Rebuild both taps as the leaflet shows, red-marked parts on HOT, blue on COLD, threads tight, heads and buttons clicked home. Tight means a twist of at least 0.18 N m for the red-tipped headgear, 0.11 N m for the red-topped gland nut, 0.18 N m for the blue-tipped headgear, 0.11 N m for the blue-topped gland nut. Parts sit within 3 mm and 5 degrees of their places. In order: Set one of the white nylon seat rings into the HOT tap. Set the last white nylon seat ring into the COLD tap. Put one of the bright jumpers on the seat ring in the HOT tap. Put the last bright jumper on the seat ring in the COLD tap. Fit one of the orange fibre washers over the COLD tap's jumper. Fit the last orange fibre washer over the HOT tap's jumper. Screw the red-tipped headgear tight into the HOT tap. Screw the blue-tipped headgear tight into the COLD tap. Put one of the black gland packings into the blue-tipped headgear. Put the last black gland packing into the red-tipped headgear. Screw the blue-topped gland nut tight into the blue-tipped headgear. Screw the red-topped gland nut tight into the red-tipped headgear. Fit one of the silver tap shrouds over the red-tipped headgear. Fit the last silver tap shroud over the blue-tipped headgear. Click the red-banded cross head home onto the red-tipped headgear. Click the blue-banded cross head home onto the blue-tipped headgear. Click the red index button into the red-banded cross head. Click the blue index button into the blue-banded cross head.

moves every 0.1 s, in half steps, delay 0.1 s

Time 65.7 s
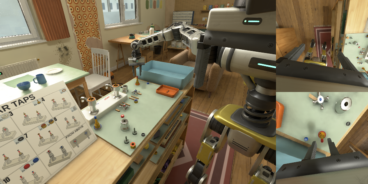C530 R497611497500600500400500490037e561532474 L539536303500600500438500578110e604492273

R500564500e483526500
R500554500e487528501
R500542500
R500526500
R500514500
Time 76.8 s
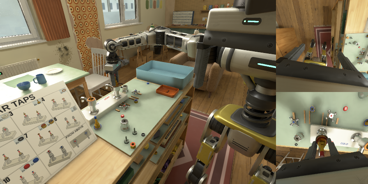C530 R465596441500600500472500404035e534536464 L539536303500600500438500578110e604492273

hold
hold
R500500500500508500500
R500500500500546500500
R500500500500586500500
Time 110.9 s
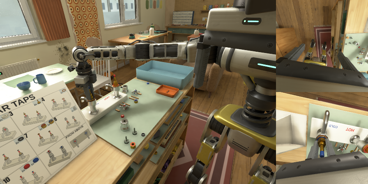C530 R439596405500600500523500597023e506548431 L539536303500600500438500578110e604492273

R499500498500584500500
R499500498500594500500
R499500498500594500500
R499500498500594500500
R499500498500594500500
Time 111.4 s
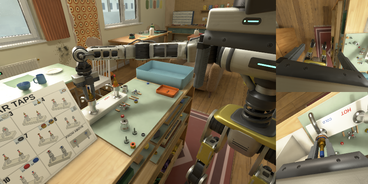C530 R439596405500600500585500553023e506547431 L539536303500600500438500578110e604492273

R499500498500596500500
R500500500501596502500
R500500500501594502500
R500500500500594500500
R499500498500594500500
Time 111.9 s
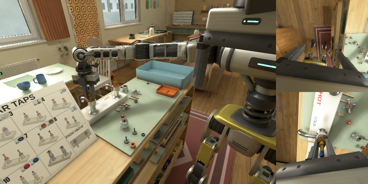C530 R439597405500600500597500477023e506548431 L539536303500600500438500578110e604492273

R499500498500574500500
R500500500500536500500
hold
hold
R500500500500500500511
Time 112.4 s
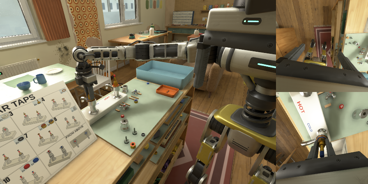C530 R439597405500600500574500432023e506548431 L539536303500600500438500578110e604492273

hold
hold
hold
R500500500500494500500
R500500500500462500500
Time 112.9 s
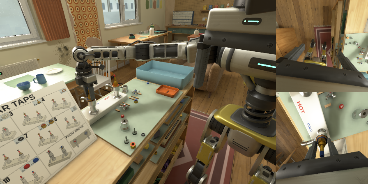C530 R439597405500600500575500434034e506548431 L539536303500600500438500578110e604492273

R500500500500426500500
R500500500500410500500
R500500500500406500500
R500500500500406500500
R500500500500406500500
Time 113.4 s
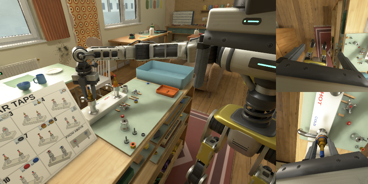C530 R439597405500600500600500497034e506548431 L539536303500600500438500578110e604492273

R500500500501406502500
R500500500501406502500
R500500500500406500500
R500500500500404500500
R500500500500404500500
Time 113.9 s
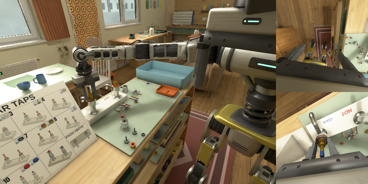C530 R439597405500600500560500580034e506548431 L539536303500600500438500578110e604492273

R500500500500412500500
R500500500500446500500
R500500500500480500500
hold
R500500500500500500465
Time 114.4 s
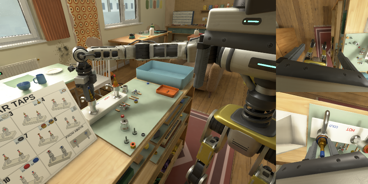C530 R439597405500600500522500598034e506548431 L539536303500600500438500578110e604492273

hold
hold
hold
R499500498500506500500
R499500498500538500500
